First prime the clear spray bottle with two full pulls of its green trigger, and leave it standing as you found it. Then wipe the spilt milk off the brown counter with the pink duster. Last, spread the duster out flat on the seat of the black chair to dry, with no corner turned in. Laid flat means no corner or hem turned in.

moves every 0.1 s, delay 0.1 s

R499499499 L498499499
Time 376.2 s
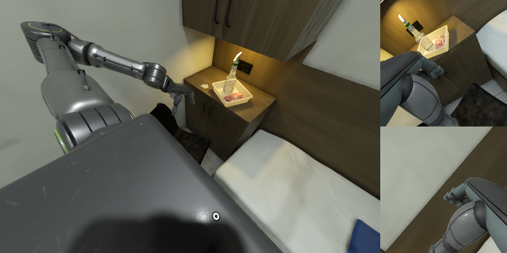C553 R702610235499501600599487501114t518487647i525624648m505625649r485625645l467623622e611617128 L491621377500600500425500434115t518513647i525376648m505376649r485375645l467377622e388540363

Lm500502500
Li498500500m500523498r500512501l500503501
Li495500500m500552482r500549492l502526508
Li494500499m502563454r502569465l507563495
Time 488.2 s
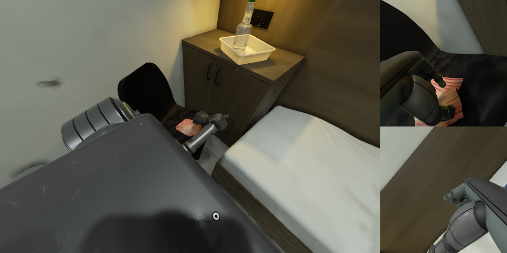C552 R703610230499501600599487501114t518487647i525624648m505625649r485625645l467623622e612616124 L520680391485597518561524425025t518474648i518414650m508448588r488452578l475453570e477652308

L499504500
hold
hold
hold
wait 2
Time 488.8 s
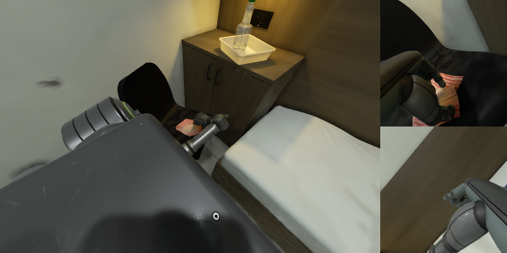C552 R703609230499501600599487501114t518487647i525624648m505625649r485625645l467623622e612616124 L520682391484597518566524428025t518474648i518414650m508448588r488452578l475453570e479652309

hold
L499500501
hold
hold
L500500500
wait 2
L499501500
L499504500
L499507500
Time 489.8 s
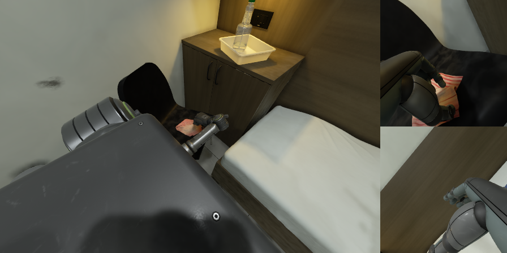C552 R703609230499501600599487501114t518487647i525624648m505625649r485625645l467623622e612616124 L520682391484597518566524428025t518474648i518414650m508448588r488452578l475453570e479651310

L499507501
L499506501
L498505501
hold
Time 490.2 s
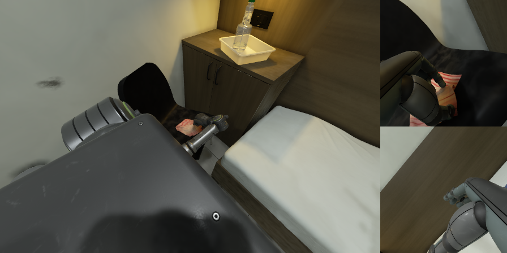C552 R703609230499501600599487501114t518487647i525624648m505625649r485625645l467623622e612616124 L520684392484597518566524428025t517473648i518414650m508448588r488452578l475453570e479652310

Lt501500501
L498504500500499501500t502501501i500501500
Lt502501501
hold
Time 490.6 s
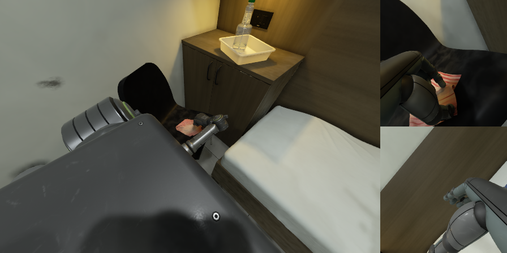C552 R703610231499501600599487501114t518487647i525624648m505625649r485625645l467623622e612616124 L520684392485597518566523429024t517472648i518414650m508448588r488452578l475453570e479652310

hold
L496504497500501501500t502502501
L493504490500502501500
L489503482501504501500t502503500
L486503475501505501500
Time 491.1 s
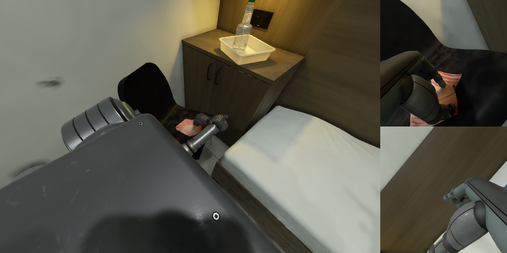C552 R703610231499501600599487501114t518487647i525624648m505625649r485625645l467623622e612616124 L519684391485597518565523428022t520471648i518414650m508448588r488452578l475453570e479652309

L484504472500506500500t498505500
L484504472500507500500t498506501
L484505472500507501500t497506501
L484505472500506501500t496507501
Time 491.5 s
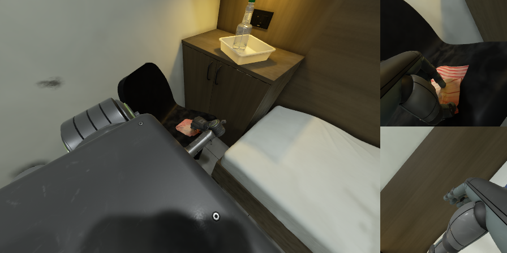C552 R703609231499501600599487501114t518487647i525624648m505625649r485625645l467623622e612616124 L515684383486597519561524424022t521470647i518414650m508448588r488452578l475453570e474655298

L483505472500506501500t496508501
L484506473499506501500t496509501
L486506476499505501500t496509502
L490506484t495510502
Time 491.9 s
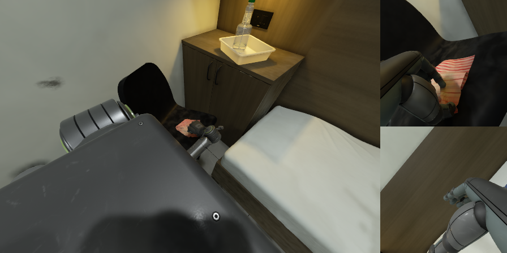C552 R703610231499501600599487501114t518487647i525624648m505625649r485625645l467623622e612616124 L511684375487597520555524420021t520470647i518414650m508448588r488452578l475453570e469657286

L493506491500502501500t495511502
Lt494512501
Lt494513501
hold
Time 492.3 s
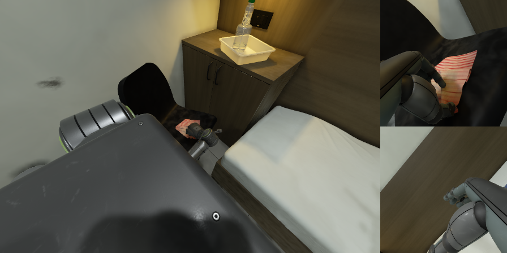C552 R703610231499501600599487501114t518487647i525624648m505625649r485625645l467623622e612616124 L509684371488597521553524419021t520470648i518414650m508448588r488452578l475453570e467657281

Lt494514501
L497507499497499499500t494517501i500498500
L496508501492497496500t494518501
L495509503488495493500t495519501
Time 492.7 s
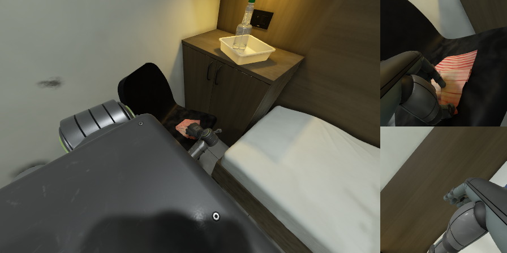C552 R703610231499501600599487501114t518487647i525624648m505625649r485625645l467623622e612616124 L509684371489597519554522419023t517472648i518413650m508448588r488452578l475453570e467657282

L494510504484493491500t496519501
L493510504484493491500t497519500
L494509503486494492500
L495508501490496495500t500514500
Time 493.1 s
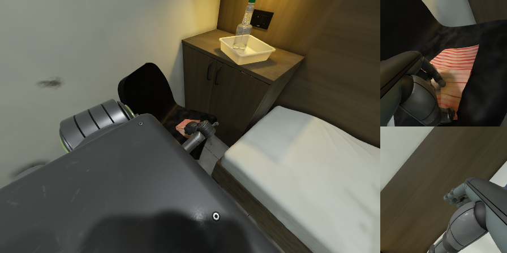C552 R703610231499501600599487501114t518487647i525624648m505625649r485625645l467623622e612616124 L508685372499600503561503421033t514480648i518413650m507448589r488452578l475453570e462656295

Lt501511500
Lt503491500i500506499m500500499
Lt504475498i501516497m500500496r500500497l500500498
Lt504464495i503527493r500500496l500500497
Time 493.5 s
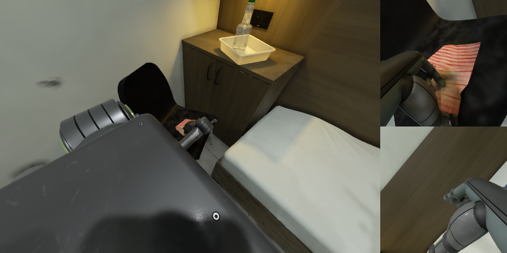C552 R703610231499501600599487501114t518487647i525624648m505625649r485625645l467623622e612616124 L507686373501600498563498422036t516485648i518415649m508448588r488452578l475453570e459655301

Lt501502500i500494501m500500502r500500501l500500501
Lt500510502
L499503500t500507502i498491503
Lt501488498i500508499m500500498r500500498l500500499
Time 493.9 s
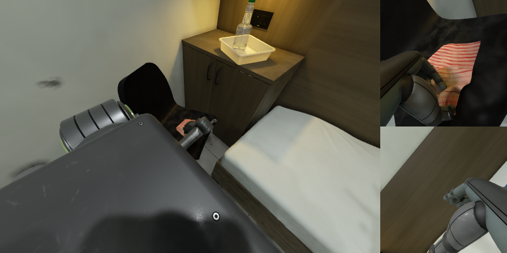C552 R703610231499501600599487501114t518487647i525624648m505625649r485625645l467623622e612616124 L507686372502600497563497422024t518476648i519421648m508448589r488452578l475453570e458655301

Lt502481496i502515497m500500496r500500496l501500497
Lt501490499i501509499
Lt500498500m500500496r500500497l501499497
Lt499503501i499496502m500500496r500500497l501499497
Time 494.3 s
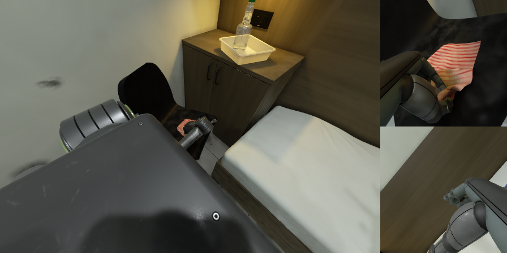C552 R703609231499501600599487501114t518487647i525624648m505625649r485625645l467623622e612616124 L507686372502600497563497422002t519460645i520434645m508448585r488452575l475453568e458655301

Lt499501501i499499502m500500496r500500497
L500503498500501501500t500490498i501509498m500500496r500499497l500500497
L500502498501501501500t502477492i503520492m500500496r499499497
L500502498501500501500t503475491i504522490m500500497r499499497l500499498
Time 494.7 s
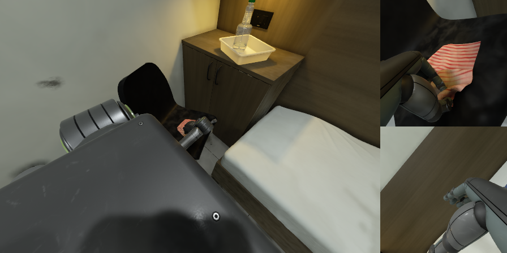C552 R703609231499501600599487501114t518487647i525624648m505625649r485625645l467623622e612616124 L507686372501600497563497422000t518457645i520438645m508448579r489451571l475452564e458655301

L500502499t503477491m500499497r500499497l500499498
Lt503476491i504521490r500499498l500499498
Lt503476490i504522489m500499498r500499498l500499498
Lt503475490i504523489r499498499
Lr499498499
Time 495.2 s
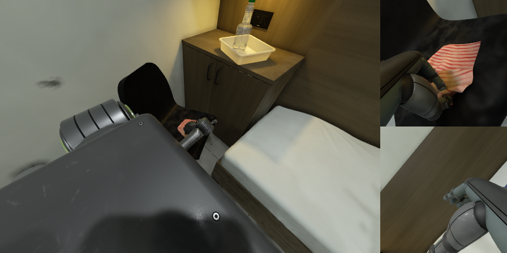C552 R703609231499501600599487501114t518487647i525624648m505625649r485625645l467623622e612616124 L507686372500600499563499422000t519456645i520438646m508446575r488450567l474450561e459655300

Lt503474490i505524489
L499496500501501501500
L499485500502502502500t503473489i505525488
L499472502504504503500t503472488i505526487
L501462505506506503500t503471488
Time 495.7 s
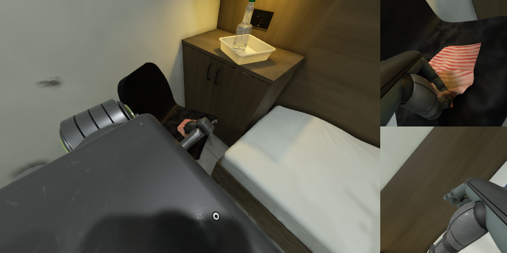C552 R701612232500501600599487500114t518487647i525624648m505625649r485625645l467623622e609619126 L505687375499600500561501421000t518456646i520439647m508446575r488449567l474450560e458658302

L503455510508511504500i505526487
L505450516509517505500
L508446521510522505500t503470487i505527486
L510443525511526505500
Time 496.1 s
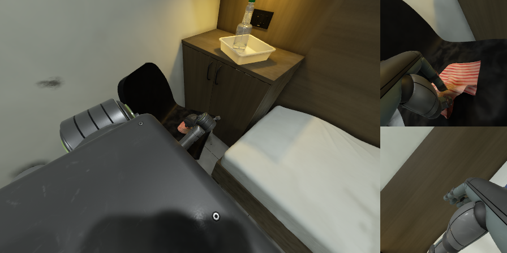C552 R703609231499501600599487501114t518487647i525624648m505625649r485625645l467623622e612616124 L508669376495599509550510414000t519456647i520439648m508446575r488449567l474450560e462655301

L514442526511528504500i505527486
L517443525510529503500
L520443524509530502500
L523444523508530500500t503469487
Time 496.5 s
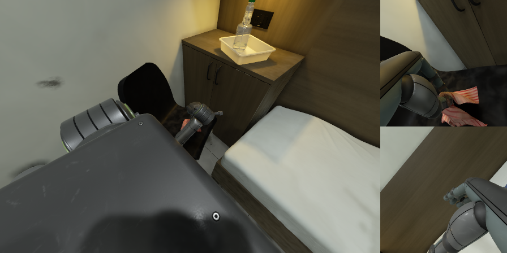C552 R701612232500501600599487500114t518487647i525624648m505625649r485625645l467623622e609619126 L512653388495597522520523405000t519456647i520439648m508446575r488449567l474450560e458656313

L526444522507530499500
L527445521506530499500i505528486
L529448522506531499500
L532453523505533498500
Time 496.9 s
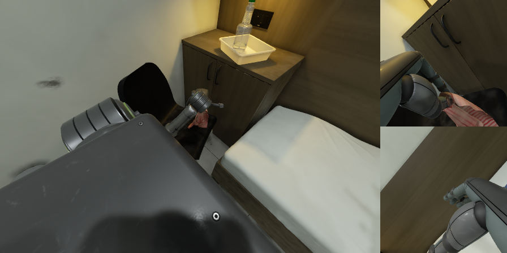C552 R701612232500501600599487500114t518487647i525624648m505625649r485625645l467623622e609619126 L521635395504595530487531406000t519457647i520440648m508446575r488449567l474450560e453648332

L535460525504534498500t503468486i505529485
L536468525503533497500
L533476523502529497500t503467486
L526482518501523497500
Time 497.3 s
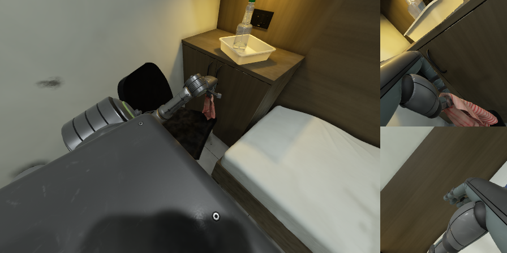C553 R701612232500501600599487500114t518487647i525624648m505625649r485625645l467623622e609619126 L533622403516594531454535419000t519457648i521440648m508446575r488449567l474450560e445634352

L517489512500516497500
L509494507i505529484
L503498503500504498500t503466485
L500499501
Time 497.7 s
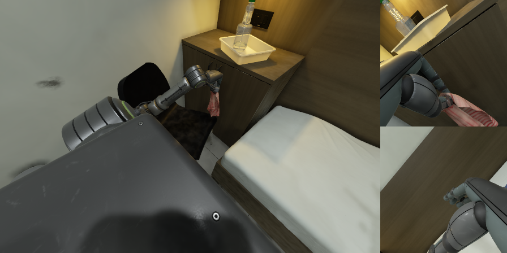C553 R701612232500501600599487500114t518487647i525624648m505625649r485625645l467623622e609619126 L539618407523593528441537428000t519457648i521440648m508446575r488449567l474450560e440625360

hold
hold
hold
hold
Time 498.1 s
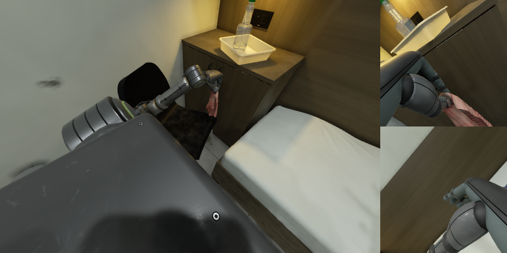C553 R701612232500501600599487500114t518487647i525624648m505625649r485625645l467623622e609619126 L539618407524593528441537429000t519457648i521440648m508446575r488449567l474450560e440624360

hold
hold
hold
hold
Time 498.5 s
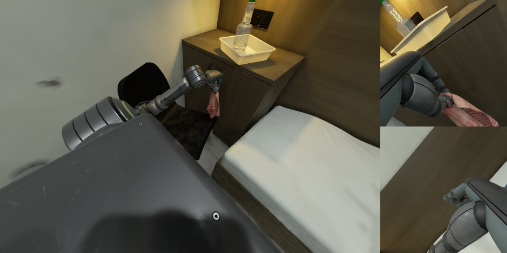C553 R701612232500501600599487500114t518487647i525624648m505625649r485625645l467623622e609619126 L539618407524593528441537429000t519457648i521440648m508446575r488449567l474450560e439624360

hold
hold
hold
hold
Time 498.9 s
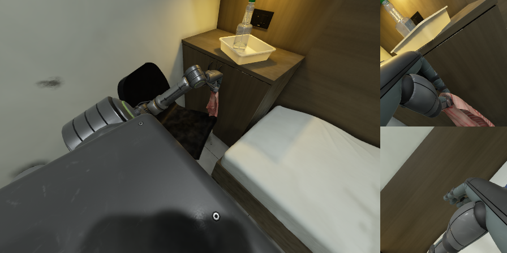C553 R701612232500501600599487500114t518487647i525624648m505625649r485625645l467623622e609619126 L539618407524593528441537429000t519457648i521440648m508446575r488449567l474450560e439624360

hold
hold
hold
hold
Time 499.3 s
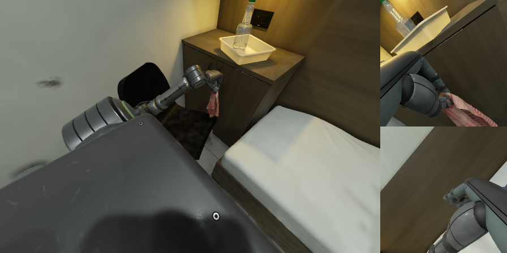C553 R701612232500501600599487500114t518487647i525624648m505625649r485625645l467623622e609619126 L539618407524593528441537429000t519457648i521440648m508446575r488449567l474450560e439624360

hold
hold
hold
hold
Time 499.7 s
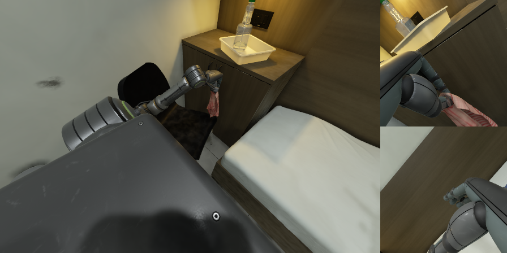C553 R701612232500501600599487500114t518487647i525624648m505625649r485625645l467623622e609619126 L539618407524593528441537429000t519457648i521440648m508446575r488449567l474450560e440624360

hold
hold
hold
hold
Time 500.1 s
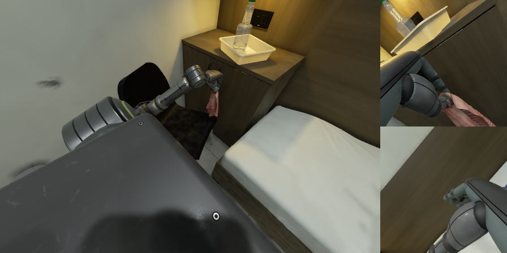C553 R701612232500501600599487500114t518487647i525624648m505625649r485625645l467623622e609619126 L539618407524593528441537429000t519457648i521440648m508446575r488449567l474450560e440624360

hold
hold
hold
hold
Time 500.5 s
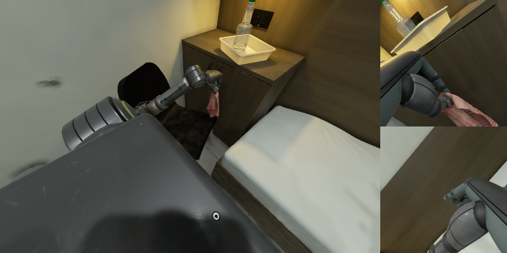C553 R701612232500501600599487500114t518487647i525624648m505625649r485625645l467623622e609619126 L539618407524593528441537429000t519457648i521440648m508446575r488449567l474450560e440624360

hold
hold
hold
hold
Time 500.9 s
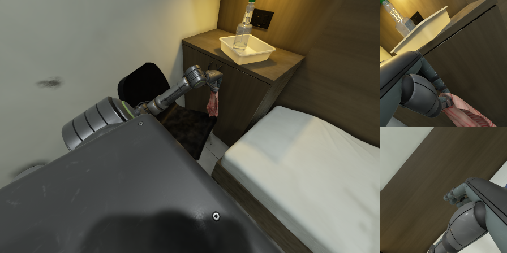C553 R701612232500501600599487500114t518487647i525624648m505625649r485625645l467623622e609619126 L539618407524593528441537429000t519457648i521440648m508446575r488449567l474450560e440624360

hold
hold
hold
hold
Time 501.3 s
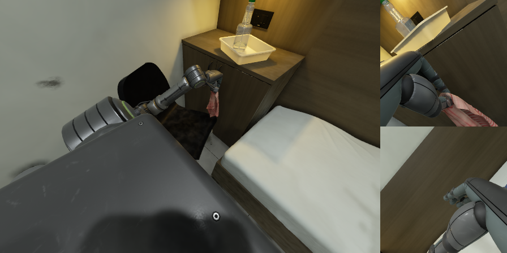C553 R701612232500501600599487500114t518487647i525624648m505625649r485625645l467623622e609619126 L539618407524593528441537429000t519457648i521440648m508446575r488449567l474450560e440624360

hold
hold
hold
hold
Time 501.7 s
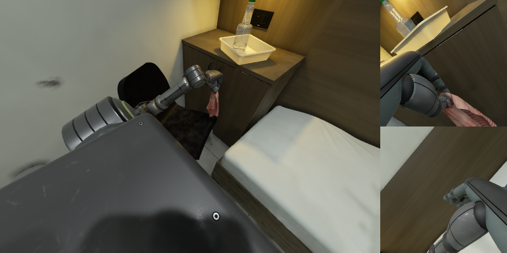C553 R701612232500501600599487500114t518487647i525624648m505625649r485625645l467623622e609619126 L539618407524593528441537429000t519457648i521440648m508446575r488449567l474450560e440624360

hold
hold
hold
hold
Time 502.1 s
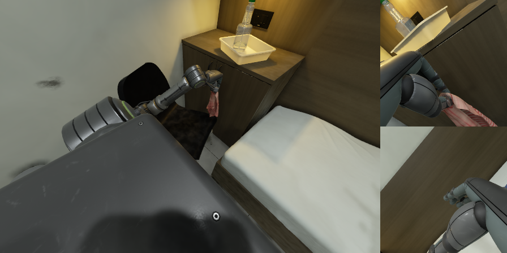C553 R701612232500501600599487500114t518487647i525624648m505625649r485625645l467623622e609619126 L539618407524593528441537429000t519457648i521440648m508446575r488449567l474450560e440624360

hold
hold
hold
hold
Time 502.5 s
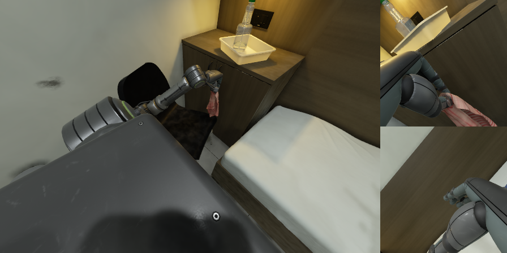C553 R701612232500501600599487500114t518487647i525624648m505625649r485625645l467623622e609619126 L539618407524593528441537429000t519457648i521440648m508446575r488449567l474450560e440624360

hold
hold
hold
hold
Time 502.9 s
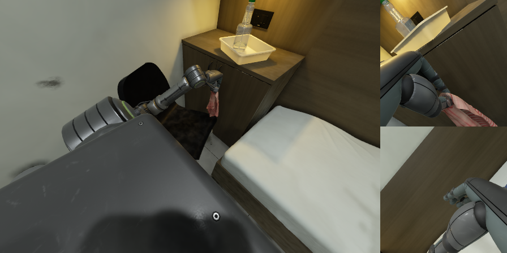C553 R701612232500501600599487500114t518487647i525624648m505625649r485625645l467623622e609619126 L539618407524593528441537429000t519457648i521440648m508446575r488449567l474450560e440624360

hold
hold
hold
hold
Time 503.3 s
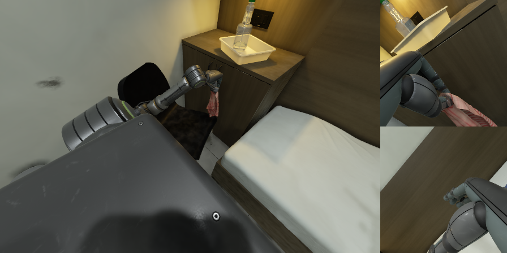C553 R701612232500501600599487500114t518487647i525624648m505625649r485625645l467623622e609619126 L539618407524593528441537429000t519457648i521440648m508446575r488449567l474450560e440624360

hold
hold
hold
hold
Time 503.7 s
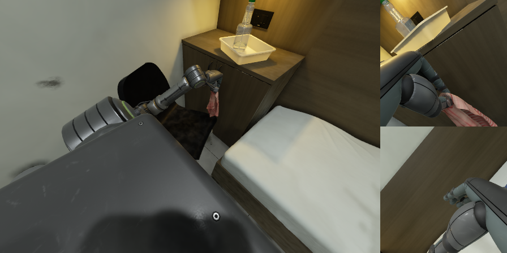C553 R701612232500501600599487500114t518487647i525624648m505625649r485625645l467623622e609619126 L539618407524593528441537429000t519457648i521440648m508446575r488449567l474450560e440624360

hold
hold
hold
hold
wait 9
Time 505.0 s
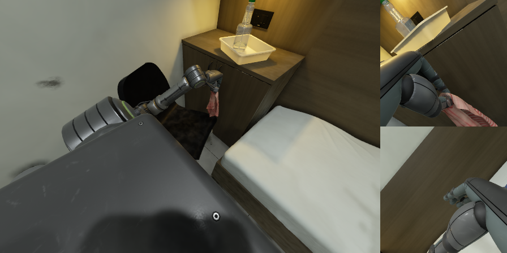C553 R701612232500501600599487500114t518487647i525624648m505625649r485625645l467623622e609619126 L539618407524593528441537429000t519457648i521440648m508446575r488449567l474450560e440624360

hold
hold
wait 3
L511499505500505500500
L523500511500511500500
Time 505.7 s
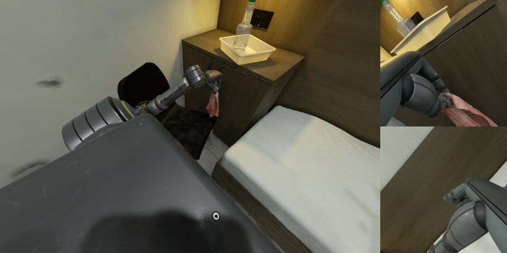C553 R701612232500501600599487500114t518487647i525624648m505625649r485625645l467623622e609619126 L540618407524593528440537429000t519457648i521440648m508446575r488449567l474450560e440624360

L536500518500517500500
L543501521500520500500
L545504521500522499500
L542510520500523499500
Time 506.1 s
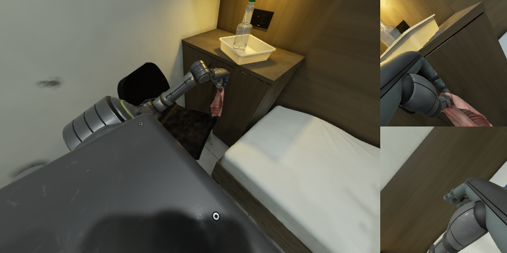C553 R701612232500501600599487500114t518487647i525624648m505625649r485625645l467623622e609619126 L552619413528593523428536441000t519457648i521440648m508446575r488449567l474450560e446623363

L534521516500524498500
L526532512500524498500
L519542508500522498500
L515548506500520499500
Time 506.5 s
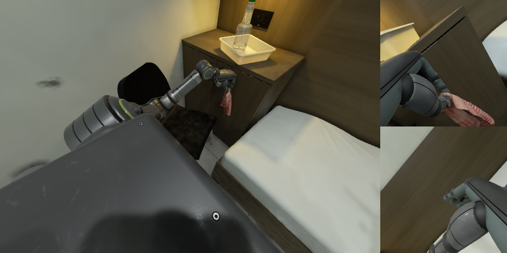C553 R701612232500501600599487500114t518487647i525624648m505625649r485625645l467623622e609619126 L563627417533593514415536462000t518457648i521440648m508446575r488449567l474450560e454622365

L510553504500516500500
L506556502500513500500
L502557501500510501500
L501557501500508501500
